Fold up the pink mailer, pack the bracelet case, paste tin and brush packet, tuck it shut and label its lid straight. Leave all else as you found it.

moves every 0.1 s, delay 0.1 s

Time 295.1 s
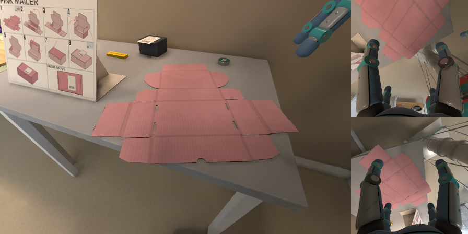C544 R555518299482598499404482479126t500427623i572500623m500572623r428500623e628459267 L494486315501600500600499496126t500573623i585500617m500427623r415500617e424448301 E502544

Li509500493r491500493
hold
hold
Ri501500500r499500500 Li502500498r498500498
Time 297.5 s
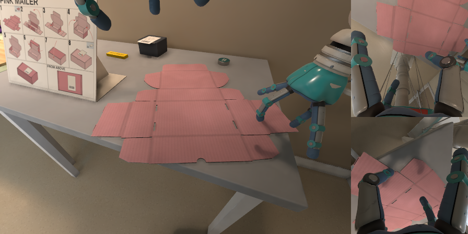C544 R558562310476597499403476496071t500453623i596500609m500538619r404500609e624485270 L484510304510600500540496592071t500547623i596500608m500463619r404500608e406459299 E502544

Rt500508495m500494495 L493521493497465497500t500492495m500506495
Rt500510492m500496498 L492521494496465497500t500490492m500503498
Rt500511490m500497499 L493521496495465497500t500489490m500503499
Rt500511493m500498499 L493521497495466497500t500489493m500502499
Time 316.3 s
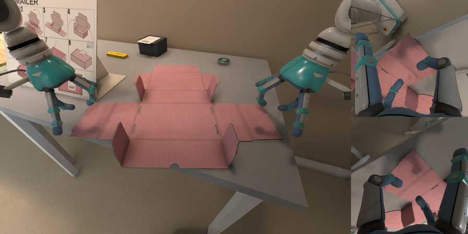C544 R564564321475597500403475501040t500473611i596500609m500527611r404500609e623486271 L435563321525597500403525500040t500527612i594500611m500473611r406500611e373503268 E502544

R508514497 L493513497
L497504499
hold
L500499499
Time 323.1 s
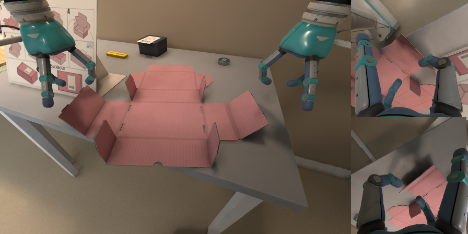C544 R561546326492600500400492501041t500473611i596500609m500527611r404500609e617475279 L439544327509600500400509501074t500544622i587500616m500457622r413500616e380494279 E502544

Lt500520499m500478499
Lt500510498m500490498
hold
Li499500500r501500500
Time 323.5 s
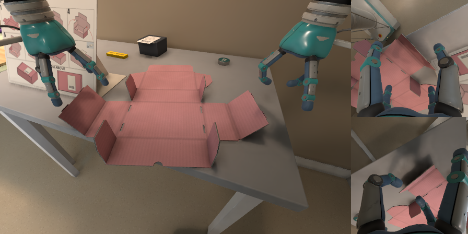C544 R561546326492600500400492501041t500473611i596500609m500527611r404500609e617475279 L439544327509600500400509501126t500572624i573500623m500428623r427500623e380494279 E502544

Rt500499502i499500501m500502502r501500501
Rt500489509i494500505m500511509r506500505
Rt500477513i486500510m500528513r514500510
Rt500463510i480500512m500537510r520500512
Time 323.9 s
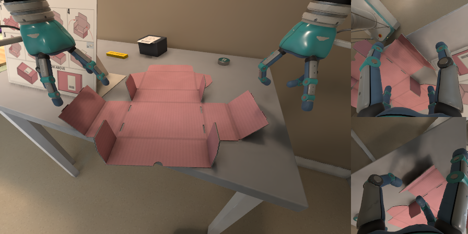C544 R561546326492600500400492501052t500467617i593500611m500533617r407500611e617475279 L439544327509600500400509501126t500573623i572500623m500428623r428500623e380494279 E502544

Rt500465503i482500510m500534503r518500510
Rt500476499m500522499
Rm500511498
hold
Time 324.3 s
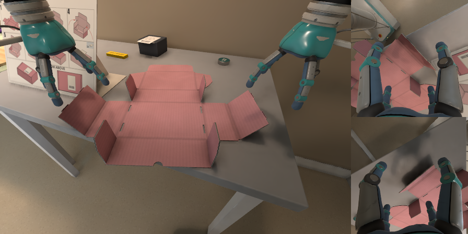C544 R561546326492600500400492501126t500429623i574500622m500570624r426500622e617475279 L439544327509600500400509501126t500573623i572500623m500428623r428500623e380494279 E502544

hold
hold
R488495499t500506500i494500500m500495500r506500500 L494501501501509495500t500495500i495500500m500505500r505500500
R474492499t500513500i487500500m500488500r513500500 L489503501502518491500t500488500i488500500m500512500r512500500
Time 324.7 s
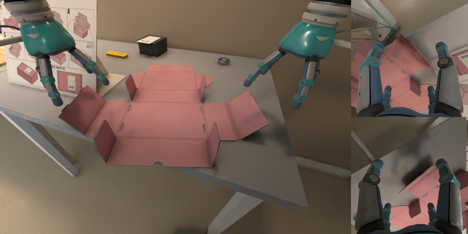C544 R560546326492600500400492501126t500427623i573500623m500572623r427500623e616475280 L439545327510600500401510502126t500573623i572500623m500428623r428500623e379494279 E502544

R459489499t500512500i487500500m500488500r513500500 L486504501503521489500i488500500r512500500
R451487500t500510500i488500500m500489500r512500500 L487503502504521488500t500490499i489500499m500510499r511500499
R449488500500499500500t500506500i488500500m500489500r512500500 L487503502505521488500t500493500i489500500m500510500r511500500
R449490500500497500500t500505500i488500500m500489500r512500500 L487504501506520488500t500494500i489500500m500511500r511500500
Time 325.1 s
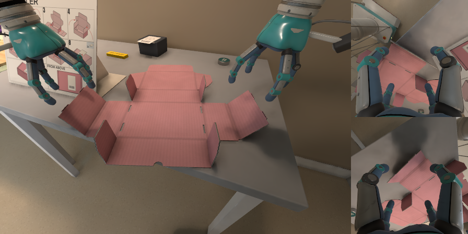C544 R542542327492600500400492501104t500442623i558500623m500558623r442500623e603475288 L433546328526597499409525533105t500559623i558500623m500441623r442500623e373494272 E502544

R449497499501493501500t500504500i488500500m500489500r512500500 L487504500507520488500t500495500i488500500m500512500r512500500
R452506499502488501500t500505500i488500500m500489500r512500500 L487504501507520489500t500494500i488500500m500511500r512500500
R457516500502483501500t500507500i488500500m500488500r512500500 L488504501508520489500t500493500i488500500m500511500r512500500
R461523500502479502500t500509500i488500500m500488500r512500500 L489504501509519489500t500492500i488500500m500512500r512500500
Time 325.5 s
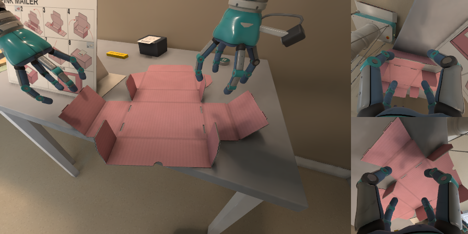C544 R521543327491600500401491487085t500447623i544500623m500546623r456500623e587478294 L428549329541591499428534561085t500552623i545500623m500454623r455500623e369496267 E502544

R464527499503476502500t500510500i488500500m500488500r512500500 L492502500506512493500t500491500i488500500m500512500r512500500
R467528499503475502500t500509500i490500500m500488500r510500500 Lt500491500i489500500m500512500r511500500
R469529500503476502500t500512500i495500500m500494500r505500500 Lt500490500i495500500m500505500r505500500
R470528500504477502500t500512500i496500500m500495500r504500500 Lt500488500i496500500m500506500r504500500
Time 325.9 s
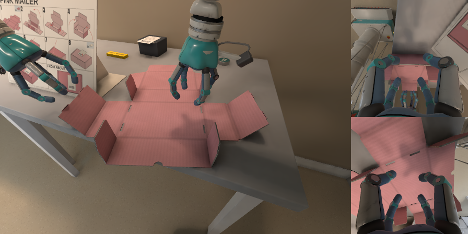C544 R506555327489599500412490454060t500459623i531500623m500532623r469500623e572486295 L426550329549587499440535572061t500542623i532500623m500467623r468500623e368498265 E502544

R474524500504480502500t500506500i498500500r502500500 Li499500500m500501500r501500500
R480517500503484501500t500506498i488500496m500487496r512500496 Lt500494499i488500497m500513497r512500497
R489509499501491501500t500504500i499500500m500499500r501500500 Lt500497500i498500500m500502500r501500500
Rt500507498i492500497m500492497r508500497 Lt500493498i492500497m500509497r508500497
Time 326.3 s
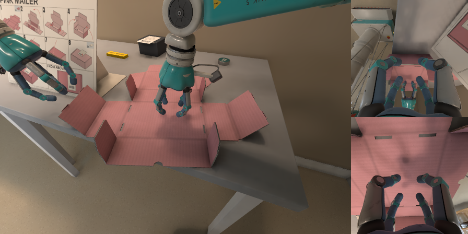C544 R496565327487599500428491431043t500469623i525500622m500525622r475500622e563491293 L426550329549587499440534572044t500531623i526500622m500474623r474500622e368497265 E502544

Rt500513496i486500494m500486494r514500494 Lt500498500i504500501m500496501r496500501
Rt500500501i504500501m500504501r496500501 Lt500499500
hold
hold
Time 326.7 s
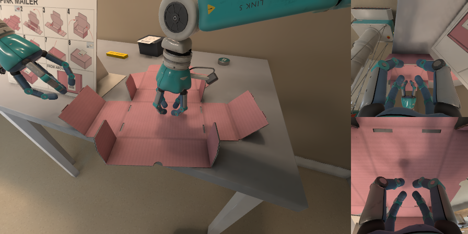C544 R495565327486599500429490431030t500476622i520500620m500520620r480500620e563491293 L426550329549587499440534572042t500528623i527500623m500473623r473500623e368497265 E502544

R500504500 L505506499t500497500i496500500m500504500r504500500
R500510500t500499500 L510515499t500496500
R500512499 L512521499t500496500i496500500
R500511499 L513522498t500496499i494500498m500507498r506500498
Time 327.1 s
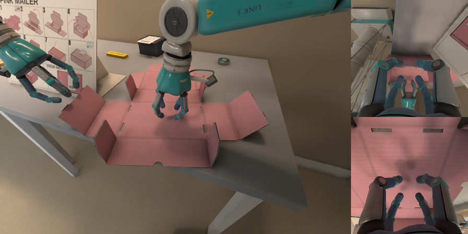C544 R495568327486599500428490431043t500471623i528500623m500528623r472500623e562493292 L428554329549587499440535572037t500526623i525500623m500475623r475500623e371501266 E502544

R500510499 L512520498t500499500i499500500m500501500r501500500
R500509499 L510517498t500496499i493500498m500507498r507500498
R500506499 L506511499t500498501i499500501m500501501r501500501
Lt500497501i497500501m500503501r503500501
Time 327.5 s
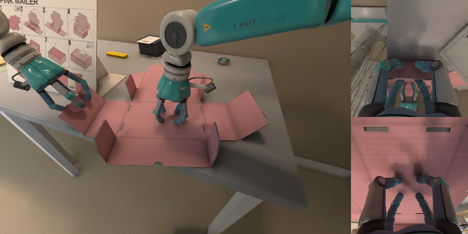C544 R495572328486599501428491431042t500472622i528500622m500528623r472500623e561495292 L433563329549587499440535572029t500522622i521500622m500480622r479500622e374505267 E502544

Ri501500501 Lt500497501i498500501m500502501r502500501
Rt500498501 Lt500495500i496500500m500504500r504500500
Lt500495500i495500500m500505500r505500500
Lt500495500m500505500
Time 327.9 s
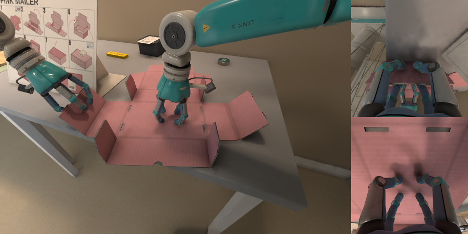C544 R495572328487599501428491431042t500472622i528500622m500528623r472500623e560495292 L433563329549587499440535572022t500518623i518500623m500483623r482500623e374505267 E502544

Lt500495500i496500500m500505500r504500500
Lt500495500i495500500m500505500r505500500
Rt500497502i502500502 Lt500495500i495500500m500505500r505500500
Lt500495500i495500500m500505500r505500500
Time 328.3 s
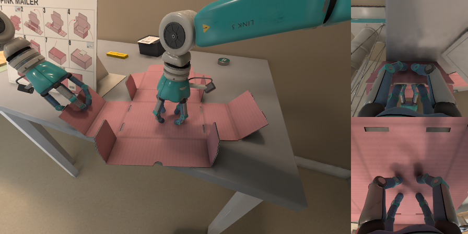C544 R495572328487599501428491431042t500472622i528500622m500528623r472500623e560495292 L433563329549587499440535572011t500512623i513500623m500488623r487500623e374505267 E502544

Lt500495500i495500500m500505500r505500500
Lt500499500i495500500m500501500r505500500
Lt500496498i495500498m500506497r505500498
Rt500496501 Lt500489493i486500491m500516490r514500491
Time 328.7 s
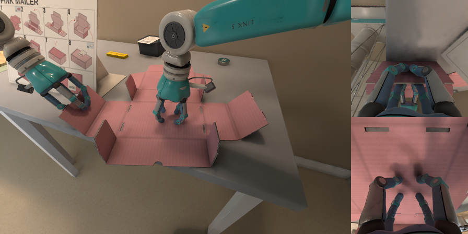C544 R496571328487599501428491431042t500472623i528500623m500528623r472500623e560495292 L433563329549587499440534572006t500510624i510500624m500490624r490500624e374505267 E502544

Lt500483489i478500484m500524483r522500484
L501498500500500501500t500482488i476500482m500526481r524500482
R500505499500500501500t500496502i503500502 L504493500500500507500m500524482
L508488500500500514500i478500484m500524483
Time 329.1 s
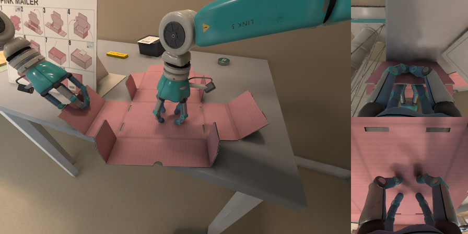C544 R496571328487599500428491431043t500472623i528500623m500528623r472500623e560495292 L434563329547588499439533572001t500507623i508500622m500492622r492500622e374504268 E502544

Rt500495502 L511484500500500517500r522500484
L512482500501500517500
L513480501501500517500
Ri504500501 L514478501500500517500
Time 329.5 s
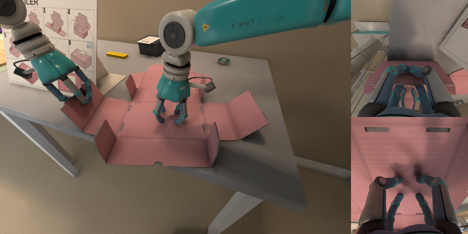C544 R496571328487599501428491431043t500472623i528500623m500528623r472500623e560495292 L438557329524597499433517572001t500507622i508500622m500492622r492500622e378498276 E502544

L518477501501500516500
Rt500494501 L522477500501500514500
L525477500500500512500
L528480500500500511500
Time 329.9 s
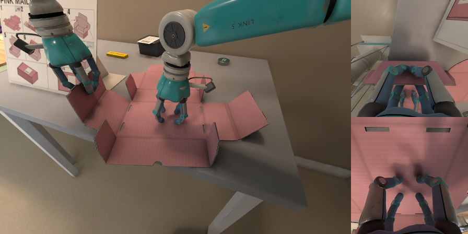C544 R495571328487599501428491431043t500472623i528500623m500528623r472500623e560495292 L445548329502600500431501572001t500507622i508500622m500492622r492500622e389493287 E502544

Rt500494502i505500502 L531485500500500510500
L532489499500500509500
L530492499501500507500e533492516
Rt500494502 L525494500501500506500e527488513
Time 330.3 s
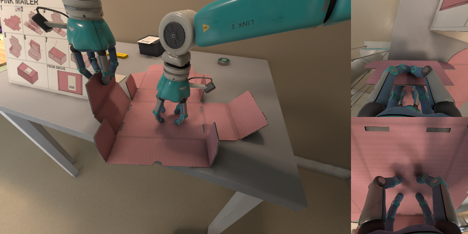C544 R495571328487599501428491431043t500472623i528500623m500528623r472500623e560495292 L458542329487599500432491572001t500507622i508500622m500492623r492500622e403490295 E502544

L514495500e516491508
L504496500e503496502
Ri506500502 L492498500500500497500
L483500501500500494500
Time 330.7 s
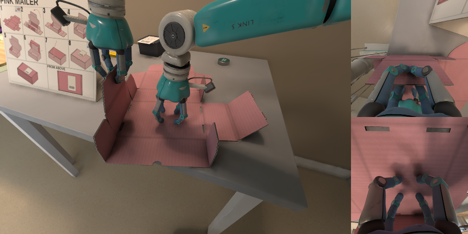C544 R495572328487599501428491431043t500472623i528500623m500528623r472500623e560495292 L462542328483599501432488572001t500507622i508500622m500492623r492500622e405488296 E502544

Rt500493502 L477502501499500491500
L474504501499500489500
L475509500500500487500
L478511500500500486500t500488492i482500488m500519488r518500488
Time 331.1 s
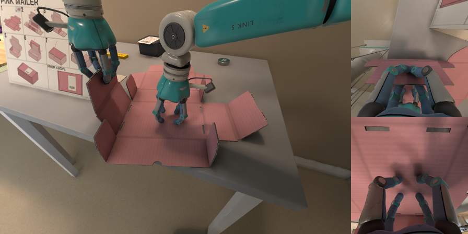C544 R495572328487599501428491431043t500472623i528500623m500528623r472500623e560495292 L453543329497600500431498573001t500507622i508500622m500492623r492500622e391490289 E502544

Ri507500502 L481503500499500487500t500496498i493500497m500507497r506500497
R501503498 L485491500499500489500t500501500i501500500m500499500r499500500
R504493498 L492474500500500492500t500502500i502500500m500498500r498500500
R508480498 L501462500500500495500t500503499i503500499m500497499r497500499
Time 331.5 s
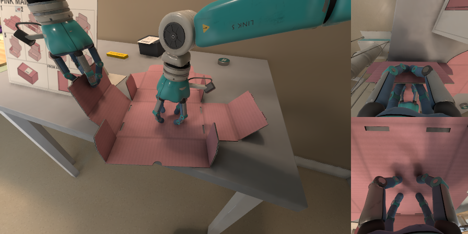C544 R495571327487599501428491431044t500471623i528500623m500528623r472500623e562494292 L446543329514599499432510573005t500509623i509500623m500490624r490500623e382489283 E502544

R516466499 L519464499t500503499i504500499m500497499r497500499
R523457499t500502499i501500500 L536474498t500513500i513500500m500487500r487500500
R534460499t500505498i496500498 L547491498t500518500i519500500m500482500r482500500
R543468499t500505498i495500498 L549508498t500515501i515500501r485500501
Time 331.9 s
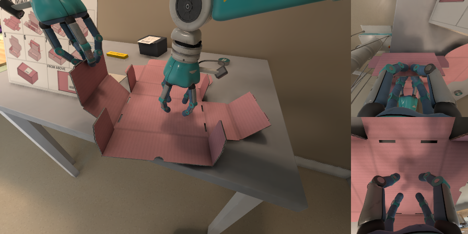C544 R503557327486599501428491431048t500466624i534500625m500528623r472500623e575485295 L456530329517598500433512573020t500517623i516500622m500484623r484500622e390486289 E502544

R547474498t500504499 L547520497m500491500
R547476498 L544526497
R549479498500500502500 L541531497
R551485498500500505500i499500500 L537535498
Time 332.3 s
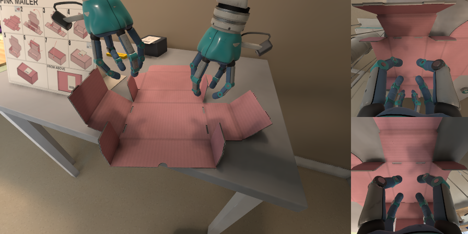C544 R523546327486599501428490431044t500471623i530500623m500528623r472500623e596478291 L476540328517599499432513573043t500529623i528500623m500472623r472500623e405493294 E502544

R552496499500500510500 L527541498501500501500
R551507499500499515500e552507467 L516544498501500502500
R550516498500499519500e547514463 L508538498501500502500
R547520499500500520500 L503529499
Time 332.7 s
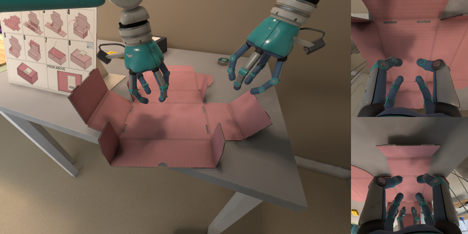C544 R545546326469595501432478430043t500471623i529500623m500528623r472500623e618481278 L486557328515599499432511573043t500529623i528500623m500472623r472500623e415501294 E502544

R539519499501501517500 L501515499500500501500
R529515499501500513500 L500504499
R515507499
R504501499500500502500
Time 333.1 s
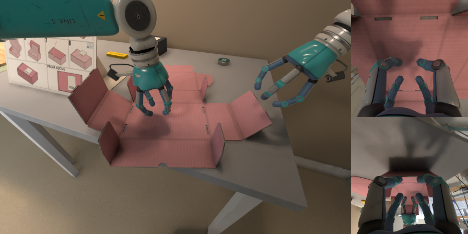C544 R560554326448585501438463431043t500471623i529500623m500528623r472500623e626487267 L487564328514599499432510573043t500529623i528500623m500472623r472500623e417503293 E502544

hold
R500499499
R500501499t500504500i496500500m500496500r503500500 L501500499
R497507500r504500500 L503504499
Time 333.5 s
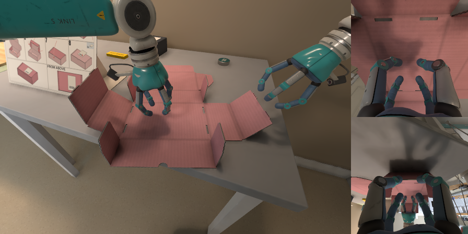C544 R560554326447585501438463431043t500472623i529500623m500528623r472500623e626488267 L487564328514599499432510572043t500529623i528500623m500472623r472500623e417503293 E502544

R494514500t500504500i495500500m500496500 L505509498
R489518499t500504499i493500498m500493498r507500498 L505511498
R486518499t500501500i498500500m500499500r502500500 L504511498
R485517499t500505498i493500497m500492497r507500497 L502510499
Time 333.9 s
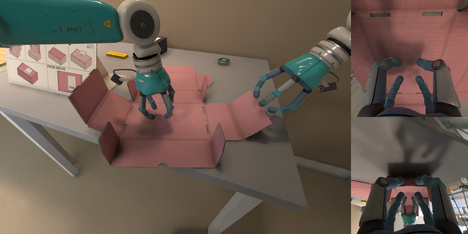C544 R557561326447585501438463431032t500477623i523500622m500522622r477500622e622492269 L489568327514599499432510572043t500529623i528500623m500472623r472500623e419505292 E502544

R487515499t500502501i499500501m500499501r500500501 L500509499
R492508499t500503501i497500501m500497501r502500501 L500505499
Rt500502501m500498502
Rt500504500i497500501m500496501r503500501
